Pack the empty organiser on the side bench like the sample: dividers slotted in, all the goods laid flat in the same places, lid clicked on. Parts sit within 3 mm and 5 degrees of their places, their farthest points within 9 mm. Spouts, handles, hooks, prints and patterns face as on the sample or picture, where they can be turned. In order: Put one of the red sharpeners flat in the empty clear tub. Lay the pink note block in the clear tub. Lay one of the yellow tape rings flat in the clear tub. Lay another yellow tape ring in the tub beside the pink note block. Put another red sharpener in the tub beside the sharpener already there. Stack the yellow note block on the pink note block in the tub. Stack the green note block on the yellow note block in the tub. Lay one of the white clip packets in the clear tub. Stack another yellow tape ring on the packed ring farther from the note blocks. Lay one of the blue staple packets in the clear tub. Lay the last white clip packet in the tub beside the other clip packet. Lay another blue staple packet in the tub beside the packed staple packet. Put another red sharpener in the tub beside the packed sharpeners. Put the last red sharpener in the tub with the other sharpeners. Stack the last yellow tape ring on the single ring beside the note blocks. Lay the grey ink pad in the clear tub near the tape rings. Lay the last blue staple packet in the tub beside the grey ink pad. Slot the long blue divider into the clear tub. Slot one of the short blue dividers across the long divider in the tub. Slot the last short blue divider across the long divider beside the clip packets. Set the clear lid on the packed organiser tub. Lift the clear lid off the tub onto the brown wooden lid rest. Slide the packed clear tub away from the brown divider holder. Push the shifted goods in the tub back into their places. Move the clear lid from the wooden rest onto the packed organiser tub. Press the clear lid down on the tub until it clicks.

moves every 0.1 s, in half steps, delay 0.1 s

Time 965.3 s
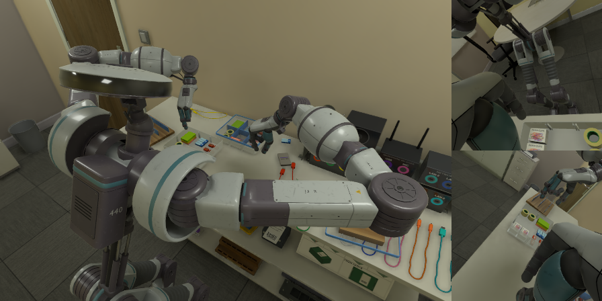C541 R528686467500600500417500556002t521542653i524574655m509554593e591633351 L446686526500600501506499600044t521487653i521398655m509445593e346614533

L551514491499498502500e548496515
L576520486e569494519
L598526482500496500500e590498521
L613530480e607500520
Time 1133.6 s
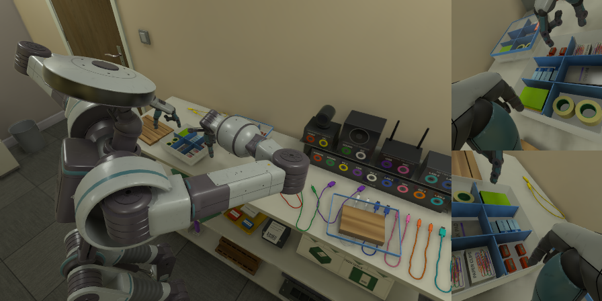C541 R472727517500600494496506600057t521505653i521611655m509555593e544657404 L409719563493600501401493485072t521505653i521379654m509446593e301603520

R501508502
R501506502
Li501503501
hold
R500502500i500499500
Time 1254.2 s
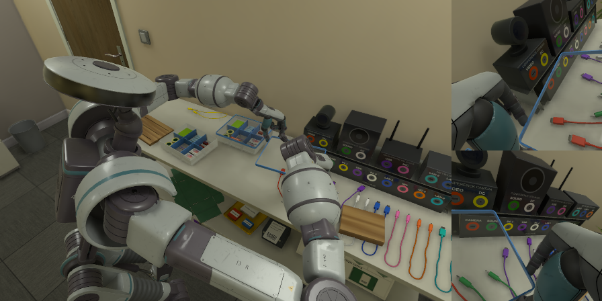C541 R573697435497599513596499527020t519532653i522589655m509555582e545659303 L547697504506599488405502467023t517473653i522413655m509445584e422660560

R429490587499500502500i501490498m500501498e531512597 L442490574498504499500t506493499i500505499m500500501
R427488586501502502500t503505499i501492498e527510596 L444488575t507490498i501509498m500500498
R428488585t504504500m500500499e523508603 L444488575498504499500m500500496
R430488585500500500500i501492499e520508606 L442488572t507491499i501508499
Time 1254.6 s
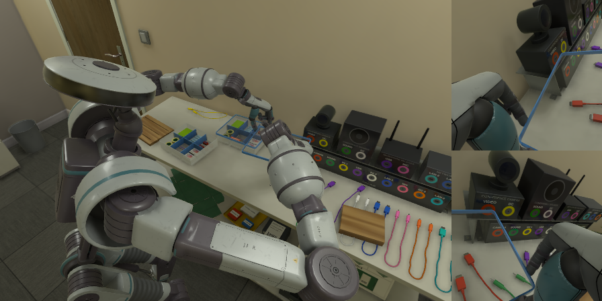C541 R559695452497599513597500525020t519532653i522589655m509556579e551662322 L534694521506599488405502469022t517472653i522414654m509445585e402656564

R429490587500500500500t504507499i502489498e516504612 L442490572499504502500t507488498i501510498m500500496
R429490587502502501500t504509498i502488498 L442490574499504502500t507485498i501512498m500499497
R430490585t504508498i502489498 L442490574498504499500t507486498
R430488585500500500500t504506499i501490498e499504613 L443488570498504499500t507487498i501510498m500499498
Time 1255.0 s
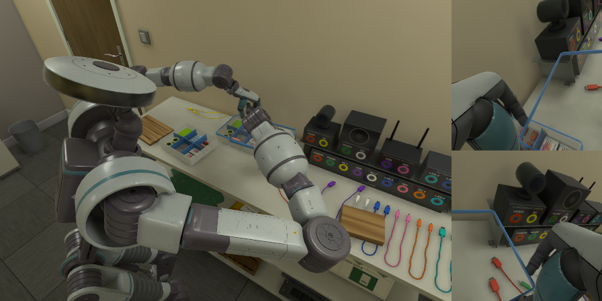C541 R545693468497599513597500523019t519532653i522589655m509556579e554664344 L522692539505599488404501471021t517471653i522414655m509445580e384650565

R435488576500500500500e495498603 L449488564t507490499i501509498
R444490566e498478587 L458490554t507492499i501507498
R460496548502500501500t504507499i501489498e500470561 L470496535500502500500t507493499i500505499
R475494532e501470538 L484496518t507494499i500504499m500500501
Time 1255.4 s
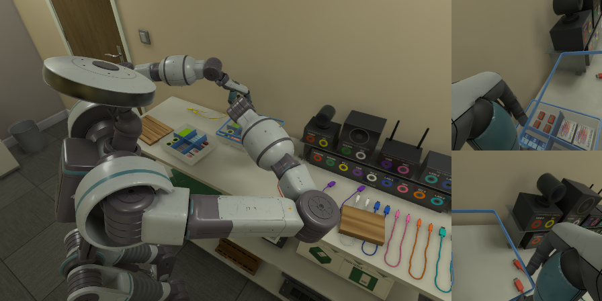C541 R534691482498599513598499522020t519532653i522589655m509556579e554663365 L511690553505599487404502473022t517472653i522414654m509444578e370645564

R486496517e500482519 L495498503498502499500t507492499i500506499
Lt508490499i501508499
Lt508488498i501509498
Li501510498m500500499
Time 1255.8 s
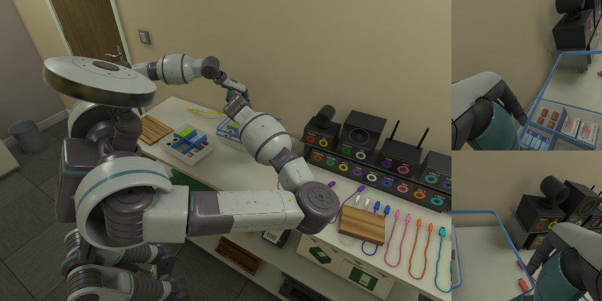C541 R532690484498599513598499521020t519532653i522589655m509556579e555658369 L509690556505599487404502473022t517472653i522414655m509444579e367644564

R496500507 Lt508490499i501508499
B496503500
B490508500
L499498491t508492499i500506498 B483513500
Lt507494500i500504499 B476519500
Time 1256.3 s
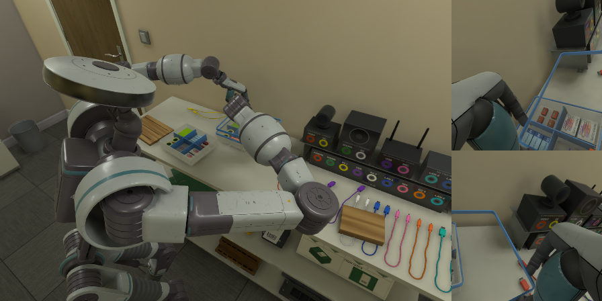C541 R530691485497599513598500521020t519532653i522589655m509556579e552658369 L508690556505599487404501473022t517472653i522414655m509444578e365644564

Lt507495500i500503499m500500502 B470524500
Lt507494499i500505499m500501503 B465528500
Lt507492499i500506499m500500502 B460531500
B457534500
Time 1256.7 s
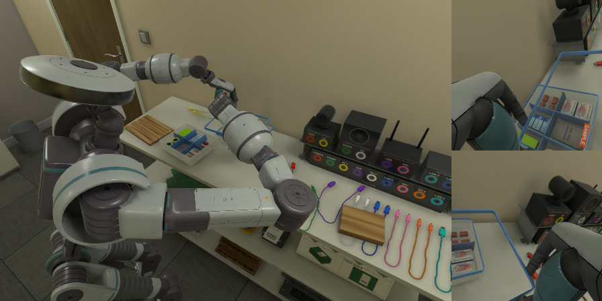C541 R515690488498599513598499521020t519532653i522589655m509556579e537658373 L492690559505599487404501473023t517472653i522413655m509445580e349644567

Lt508490499i501508499m500499499 B455535500
Lt508489499m500500498 B453536501
Lt508490499m500500498 B453537501
Lt508491499i501507499 B455536500
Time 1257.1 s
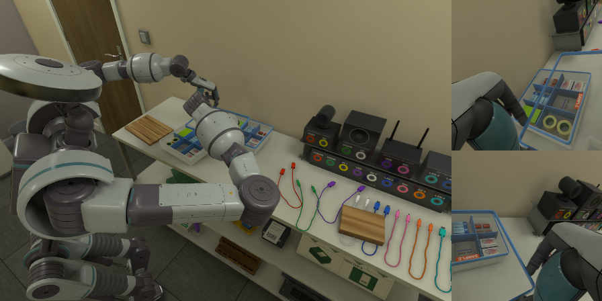C541 R490690493498599513598499521020t519532653i522589655m509556579e513658378 L467690564505599487404502473022t517472653i522414655m509444580e325644572

Lt507493499i500505499 B457534500
Lt507495499i500504499m500500501 B460531500
Lt506496500i500503499m500501503 B464528500
Lt506496500i500502500m500501505 B469524500
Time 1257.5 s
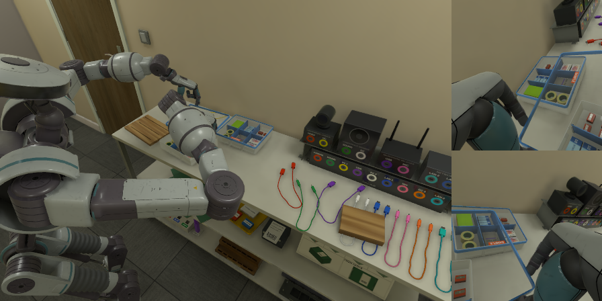C541 R466690498498599513598499521020t519532653i522589655m509556579e490658383 L443690569505599487404502473023t517472653i522413655m509444579e301644577

Lt507493499i501505499 B475520500
Lt507490499i501508499m500500501 B482515500
Lm500499498 B489509500
Lt507491499i501507499m500500497
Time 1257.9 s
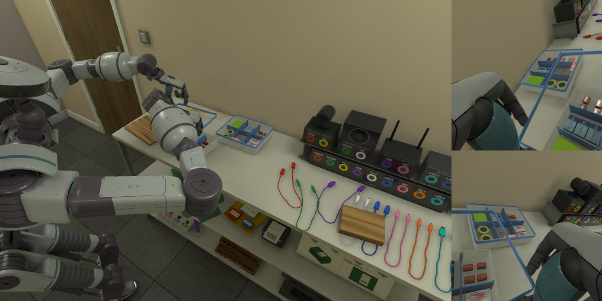C541 R452690501498599513598499521020t519532653i522589655m509556579e476658386 L429690572506599487404502473022t517472653i522414655m509445583e287644580

Lt507492499i500506499m500499497
Lt507493499i500504499
Lt507495500i500503499m500500501
Lm500501502
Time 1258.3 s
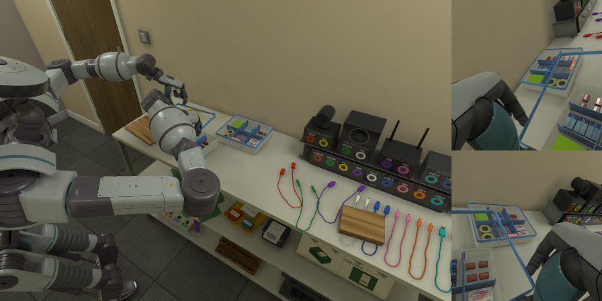C541 R452690501498599513598499521020t519532653i522589655m509556579e474658386 L429690572505599487404502473023t517472653i522414655m509444580e286644580

Lm500501503
Lt507492499i500506499m500500501
Lt508490499i501507499m500499499
Lm500499497
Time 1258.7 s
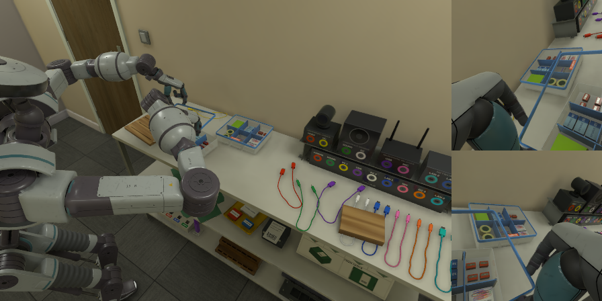C541 R451690501498599513598499521020t519532653i522589655m509556579e474658386 L428690572505599487404502473023t517473653i522413655m509445582e286644580

hold
R498500508 Lt508492499m500500498
R508502509500496500500 L509502492500498500500i501506499
R526504512500492500500 L519504493500494500500t507493499i500505499
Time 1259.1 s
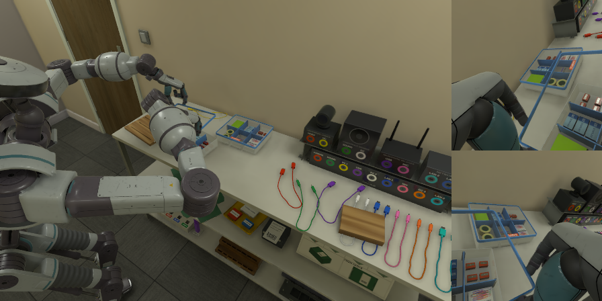C541 R451690501498599513598499521020t519532653i522589655m509556579e474658386 L428690572505599487404502473022t517472653i522413655m509444579e286644580

R555510519502488501500 L533510494500490500500m500500501
R580514527502482501500e506498468 L548514494498484499500t507494499
R603518534502476501500e504496466 L562518496498478499500
R618520538502474501500e503498470 L570520496500476500500t508492499i500506499
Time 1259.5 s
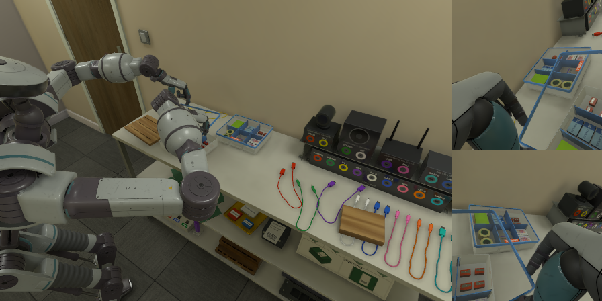C541 R462692504497599512596499529020t519532653i522589655m509556579e475658382 L434692573506599488406501466023t517472653i522413655m509444580e292647581

R624520540504472501500e501500482 L573520493501474498500t508490499i500507499
R621522541504472501500e500502492 L574522491501474498500t508489499i501509499m500500499
R621520543504472499500e500500508 L576520492501474498500i501509498
R618520545504472499500e498502520 L576522490500474500500t508490499i501508498
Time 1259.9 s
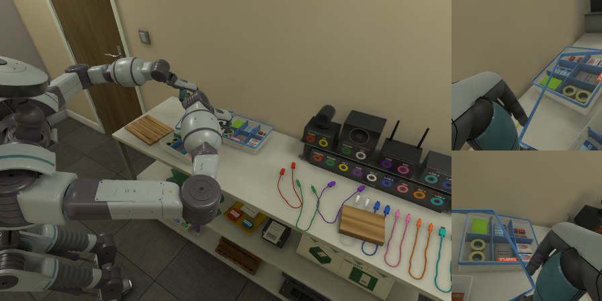C541 R488697511493599511589501546020t519532653i522589655m509556579e475657378 L448696574508599489414501449022t517472653i522414655m509444580e307652582

R617520547504472499500e496504534 L576522490500474500500t507493499i500505499
R616520550504472499500e493502550 L580520491502474499500t507494499i500504499
R614520550504472499500e490500566 L581520489502474499500m500500501
R611520549504472499500e485500577 L579520487501474498500m500500502
